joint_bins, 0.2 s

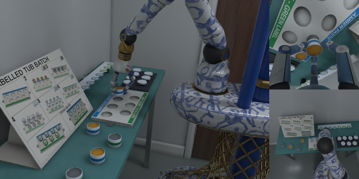R joints -40 31 -40 122 37 31 -33, 475 41 71, 14 0 -99, 98 12 13, 43, tips 0 -29 146, 26 15 146, -26 15 146. Torso joints 500. Base. Camera 216 1181 578, 15 -91 -40, -98 -18 6

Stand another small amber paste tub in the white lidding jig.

137 134 139 130 137 119 120 50 128 128 128 128 128 128 128 128 128 128 128 128 128
